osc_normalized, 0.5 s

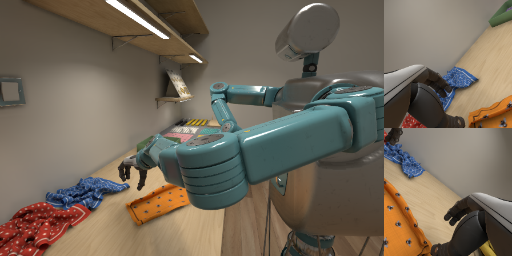R 448 -121 884, 24 -9 -97, 91 -33 26, 52, tips 15 14 124, 21 80 125, 4 80 125. L 632 96 885, 24 -14 -96, -90 35 -27, 52, tips 15 -13 124, 21 -80 125, 4 -81 125. Base. Camera 308 655 1220, 20 -96 -22, -98 -20 1

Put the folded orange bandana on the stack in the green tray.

[-0.107, 0.159, 0.092, 0.070, 0.115, 0.514, -0.08, 0.000, 0.000, 0.000, 0.000, 0.000, 0.000, 0.000, 0.000, 0.000, -0.079, -0.005, 0.091, 0.005, 0.133, 0.419, -0.09, 0.000, 0.000, 0.000, 0.000, 0.000, 0.000, 0.000, 0.000, 0.000, 0.000, 0.000, 0.000]
